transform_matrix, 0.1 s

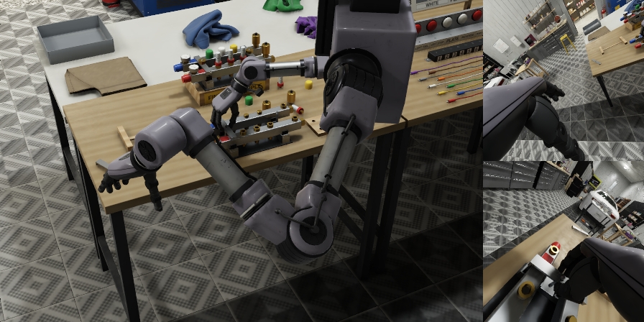R 404 -399 87, 1 1 -100, 83 55 2, 17, tips 15 30 124, 22 62 125, 5 62 125, -12 42 56, -28 39 51. L 480 400 458, 0 0 -100, -82 57 0, 96, tips 15 12 123, 26 -105 124, 5 -106 125, -16 -106 122, -40 -102 103. Base. Camera 150 1390 1335, 9 -79 -61, -99 -11 -1
right matrix: -0.550 0.835 0.012 0.404 0.835 0.550 0.010 -0.399 0.001 0.015 -1.000 0.087; gripper: 0.017; thumb: 0.015 0.030 0.124; index: 0.022 0.062 0.125; middle: 0.005 0.062 0.125; ring: -0.012 0.042 0.056; little: -0.028 0.039 0.051
left matrix: -0.573 -0.820 -0.002 0.480 -0.820 0.573 -0.003 0.400 0.003 0.000 -1.000 0.458; gripper: 0.096; thumb: 0.015 0.012 0.123; index: 0.026 -0.105 0.124; middle: 0.005 -0.106 0.125; ring: -0.016 -0.106 0.122; little: -0.040 -0.102 0.103
base: 0.000 0.000 0.000

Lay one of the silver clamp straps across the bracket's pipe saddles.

right matrix: -0.550 0.835 0.012 0.404 0.835 0.550 0.009 -0.399 0.001 0.015 -1.000 0.081; gripper: 0.002; thumb: 0.017 0.046 0.119; index: 0.021 0.053 0.122; middle: 0.005 0.054 0.122; little: -0.027 0.039 0.052
left matrix: -0.573 -0.820 -0.002 0.480 -0.820 0.573 -0.003 0.400 0.004 0.000 -1.000 0.458
